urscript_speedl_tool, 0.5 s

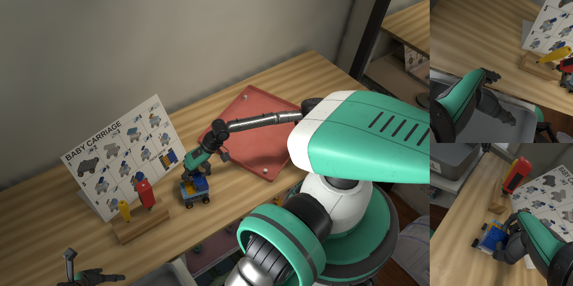R -67 1116 754, 6 99 -9, -95 3 -32, 16, tips 17 26 106, 18 67 108, 6 45 63, -10 43 56, -22 42 51. L -312 1074 388, 66 64 39, 75 -57 -34, 96, tips 15 12 123, 21 -106 124, 4 -106 125, -13 -107 122, -28 -104 102. Base. Camera 1225, 0 77 64, 100 0 0

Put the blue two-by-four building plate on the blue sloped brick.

speedl(in_tool([0.003, 0.000, -0.014, 0.00, 0.00, 0.00]), a=5) # right
rq_move(205) # right
set_thumb([-0.001, -0.023, 0.007]) # right
set_index([-0.003, 0.026, 0.008]) # right
set_middle([0.000, 0.000, 0.000]) # right
set_ring([0.000, 0.000, 0.000]) # right
set_little([0.000, 0.000, 0.000]) # right
speedl(in_tool([0.000, 0.000, 0.000, 0.00, 0.00, 0.00]), a=5) # left
rq_move(0) # left
set_thumb([0.000, 0.000, 0.000]) # left
set_index([0.000, 0.000, 0.000]) # left
set_middle([0.000, 0.000, 0.000]) # left
set_ring([0.000, 0.000, 0.000]) # left
set_little([0.000, 0.000, 0.000]) # left
set_base([0.000, 0.000, 0.000])
